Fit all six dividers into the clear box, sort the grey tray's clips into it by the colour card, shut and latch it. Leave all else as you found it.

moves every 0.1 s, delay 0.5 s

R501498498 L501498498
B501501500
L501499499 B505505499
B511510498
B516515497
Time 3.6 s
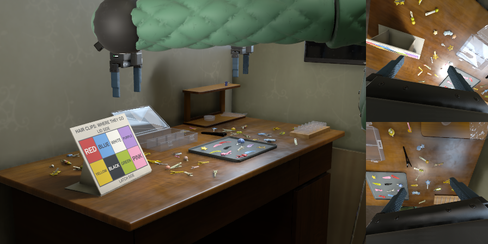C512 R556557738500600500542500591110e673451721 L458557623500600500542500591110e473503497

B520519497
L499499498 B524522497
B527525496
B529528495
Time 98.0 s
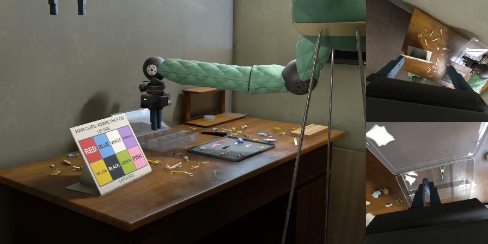C512 R475601692500600500565500576013e597548655 L418499617500600500545500589110e429444490

R500506499
R501513499
R501517499
R501517499
R500513499
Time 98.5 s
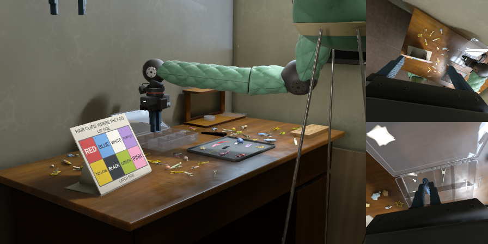C512 R475602692500600500564500577013e597548655 L418498616500600500545500589110e429444489

R500508499500500500510
R500503498500500500505
hold
R501498499
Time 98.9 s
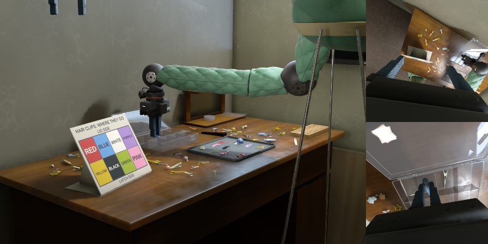C512 R475607692500600500564500577013e597548654 L418499617500600500545500589110e429444490

hold
hold
hold
R500487499
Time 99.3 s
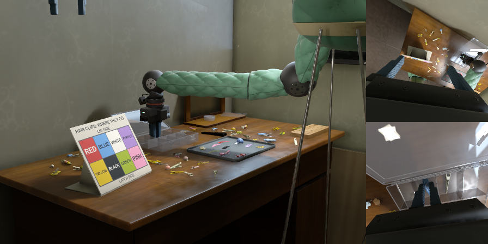C512 R475612692500600500564500577021e596549653 L418498617500600500545500589110e429444490

R501475498
R507465495500497500500
R515464490500493500511
R526476483500484500500
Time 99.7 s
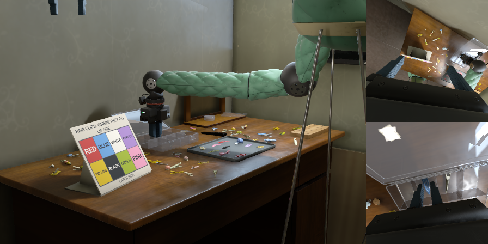C512 R475612692500600500564500577018e596549653 L418498617500600500545500589110e429444490

R534493477500476500500
R540502474500472499500
R540504474500471499500
R539504474500471500500
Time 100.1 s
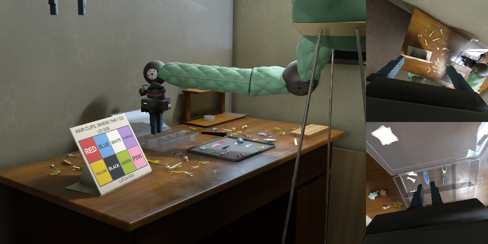C512 R478599690500600500561500580024e601548656 L418499617500600500545500589110e429444490

R539504474499470500500
R539504474499470499500
R539504474500471499500
R539503474500472500500
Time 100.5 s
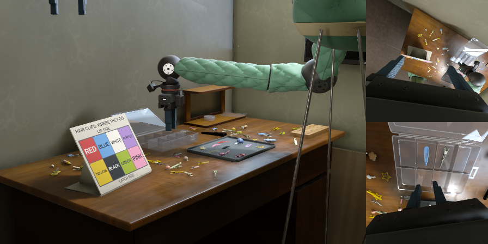C512 R493599680500600501526499597029e619546661 L418498617500600500545500589110e429444490

R539503474499472500500
R534503477499475500500
R528503482500479500500
R519506488500487500500
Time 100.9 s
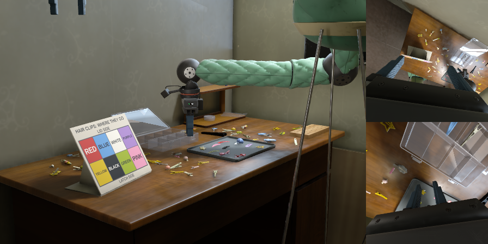C512 R507601671500600501488499599029e632542665 L418498617500600500545500589110e429444490

R510508492500494499500
R504505496500498499500
hold
hold
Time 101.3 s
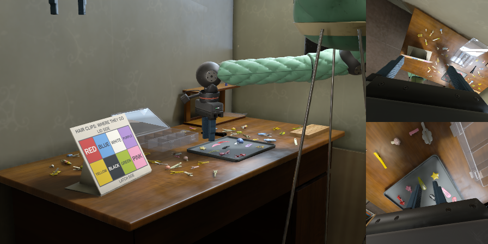C512 R524603660500600500448499585029e649532672 L418498616500600500545500589110e429444490

hold
R499504501500498500500
R498510503500496500500
R498511502
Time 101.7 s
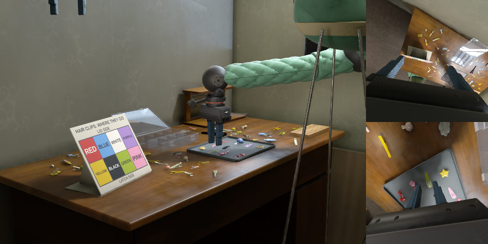C512 R527605658500600500443500582029e651531672 L418499617500600500545500589110e429444490

R500510500
R501509499
R501506498
R500502498
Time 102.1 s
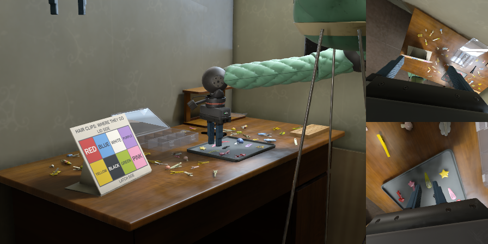C512 R526607659500600500441500581029e651531672 L418498617500600500545500589110e429444490

hold
R500499499500500500497
hold
hold
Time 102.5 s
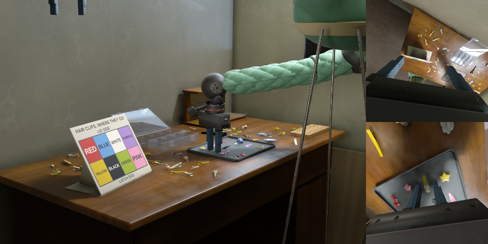C512 R526612660501600500440500580029e650532671 L418499617500600500545500589110e429444490

R501499499500500501497
hold
R501499499500500500497
hold
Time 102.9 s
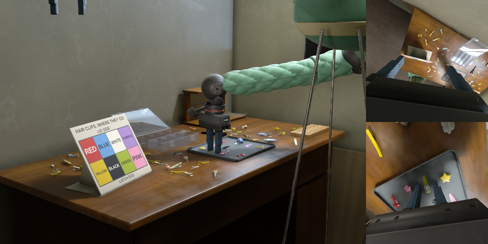C512 R526612660500600500440500580026e650533671 L418498617500600500545500589110e429444490

R500499499500500500497
hold
R500499499500500500497
hold
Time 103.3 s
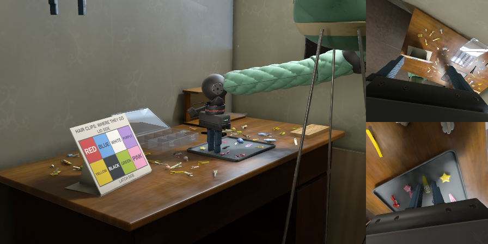C512 R526612659500600500440500580020e650532671 L418499617500600500545500589110e429444490

R501499499501500500497
hold
R501499499500500500500
hold
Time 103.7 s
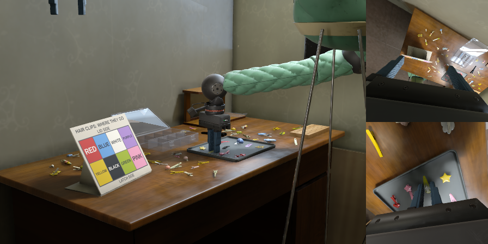C512 R526612660500600500440500580014e650533671 L418498617500600500545500589110e429444490

hold
R500488499
R499477500500501500500
R494470506500506500500
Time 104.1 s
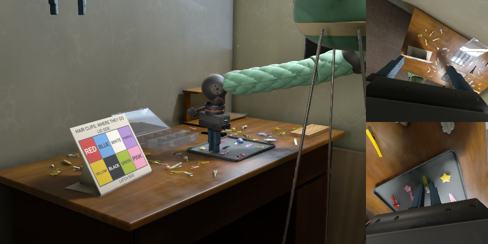C512 R526612660500600500440500580014e650533671 L418499617500600500545500589110e429444490

R489473512500513500500
R483482516500520500500
R479491520500526500500e477519487
R478496521501529500500
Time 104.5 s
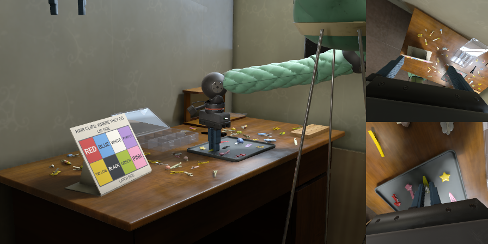C512 R526609660500600500440500580014e650532671 L418499617500600500545500589110e429444490

R479497521501529500500
R479496521500529500500
R479496521500529500500
R479496521501529500500
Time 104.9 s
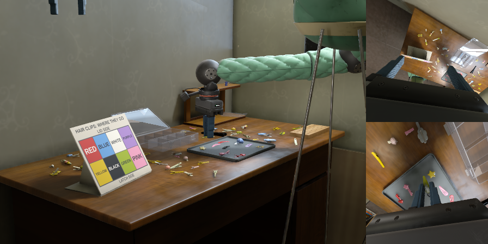C512 R519600667500600500465500594014e645534671 L418498617500600500545500589110e429444490

R479497521501528500500
R479497521501528500500
R479497520501528501500
R483497517501524501500
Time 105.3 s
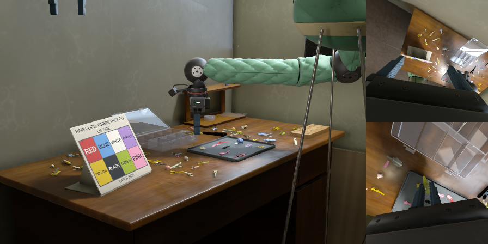C512 R509599677500600499509501600014e636541665 L418498617500600500545500589110e429444490

R487500513500519500500
R491504509500511500500
R495508504501504500500
R499506502
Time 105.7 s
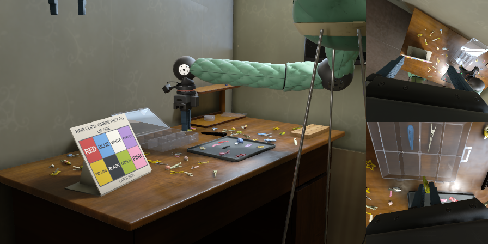C512 R500599686500600500549500587014e624547659 L418499617500600500545500589110e429444490

hold
hold
hold
R500506498
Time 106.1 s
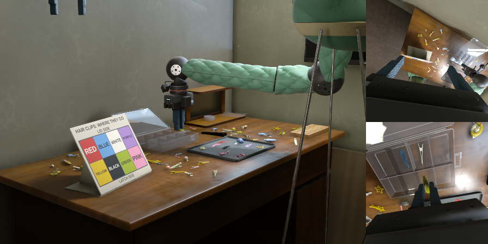C512 R496601690500600500564500577014e619549657 L418499617500600500545500589110e429444490

R500514498
R501518498
R501517499
R501513499
R500508498500500500505
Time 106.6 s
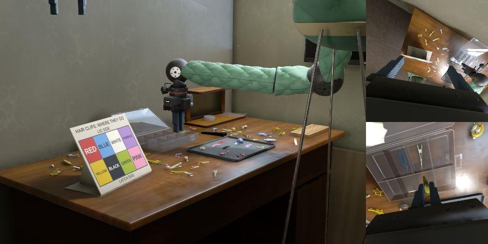C512 R496602691500600500564500577014e618549657 L418498617500600500545500589110e429444490

hold
hold
hold
hold
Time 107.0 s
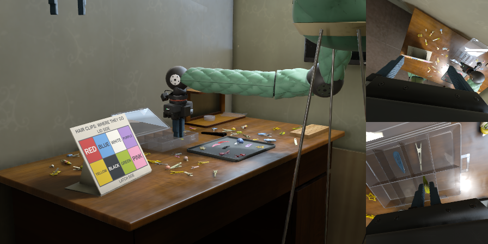C512 R496609691500600500564499577014e618550655 L418499617500600500545500589110e429444490

hold
R501489499
R501477499
R505467497500502501500
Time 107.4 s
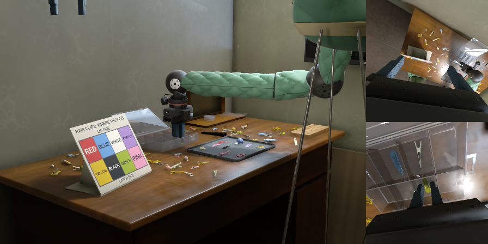C512 R496612691500600500564500577019e617550654 L418498617500600500545500589110e429444490

R510464494500505500509
R518475491500513500500
R523489489500522500500
R527500487500527500500
R527502487500528500500
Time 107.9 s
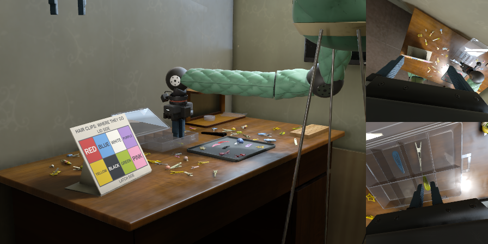C512 R496606691500600500564500576019e619549656 L418499617500600500545500589110e429444490

R527503487500528500500
R527503487500528500500
R527503487500527500500
R527503486500527500500
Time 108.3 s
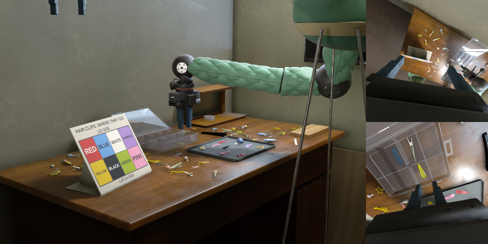C512 R504598687500600500581500559028e627553650 L418498617500600500545500589110e429444490

R527503487500528499500
R527503487500528499500
R527502487500527500500
R526502487500526500500
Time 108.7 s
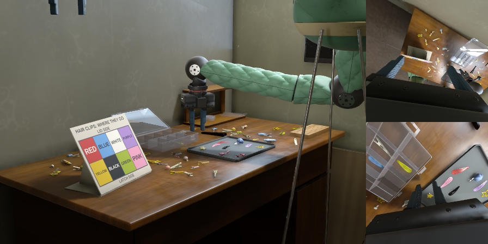C512 R515599682499600500598501521028e635559636 L418498616500600500545500589110e429444490

R523503488501524500500
R518503491501519499500
R513506494500512499500
R507507497500505500500
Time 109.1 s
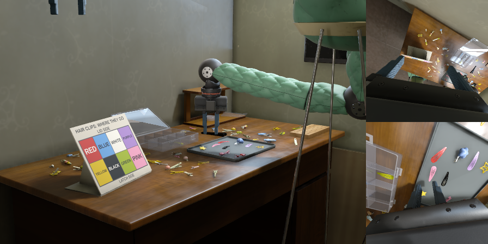C512 R527601677500600500598500480028e641565620 L418498616500600500545500589110e429444490

R503505497
R501501498
hold
hold
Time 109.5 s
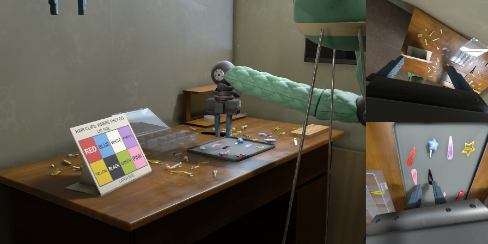C512 R536603673500600500587500451028e643568607 L418498616500600500545500589110e429444490

R500504498
R500509498
R501512499
R501512499
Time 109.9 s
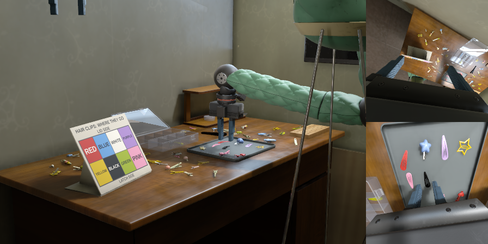C512 R537605672500600500586500448028e644568606 L418499617500600500545500589110e429444490

R501509499
R500505499
hold
hold
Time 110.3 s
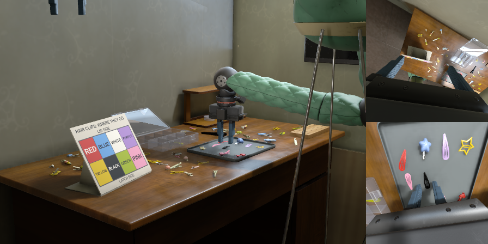C512 R537609672500600500586500449028e644568605 L418498616500600500545500589110e429444490

R500499499500501500497
hold
hold
R501499499500500500497
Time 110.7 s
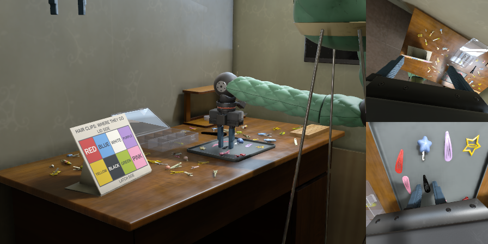C512 R537612672500600500586500449028e644568605 L418498617500600500545500589110e429444490

hold
R501499499500500500497
hold
R501499499500500500497
